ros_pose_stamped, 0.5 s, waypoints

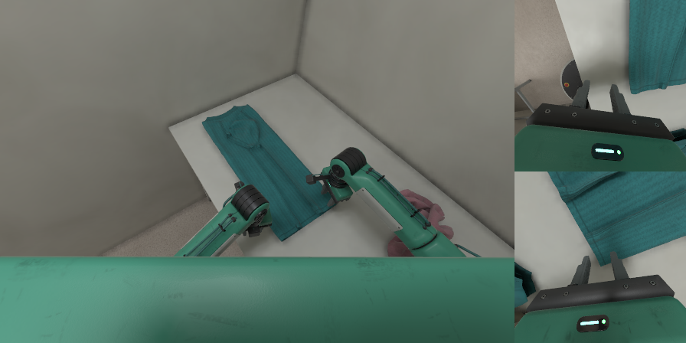R 466 -248 902, -1 0 -100, 95 30 -1, 39. L 347 16 903, 0 0 -100, 21 -98 0, 40. Base. Head 0 57. Camera 123 -1 1608, 54 0 -84, 0 -100 0
right_pose: {position: {x: 0.4656, y: -0.2481, z: 0.9021}, orientation: {x: -0.590, y: -0.807, z: 0.002, w: 0.002}}
right_gripper: {position: 0.0386}
left_pose: {position: {x: 0.3475, y: 0.0164, z: 0.9030}, orientation: {x: -0.995, y: -0.104, z: 0.001, w: 0.002}}
left_gripper: {position: 0.0395}
base: {forward: 0.0000, left: 0.0000, turn_left: 0.000}
head: {pan: 0.002, tilt: 1.001}

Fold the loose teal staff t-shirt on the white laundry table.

right_pose: {position: {x: 0.4779, y: -0.2610, z: 0.8888}, orientation: {x: -0.549, y: -0.836, z: 0.002, w: 0.005}}
right_gripper: {position: 0.0416}
left_pose: {position: {x: 0.3580, y: -0.0453, z: 0.8895}, orientation: {x: -0.993, y: 0.117, z: 0.003, w: 0.000}}
left_gripper: {position: 0.0402}
base: {forward: 0.0001, left: 0.0001, turn_left: 0.000}
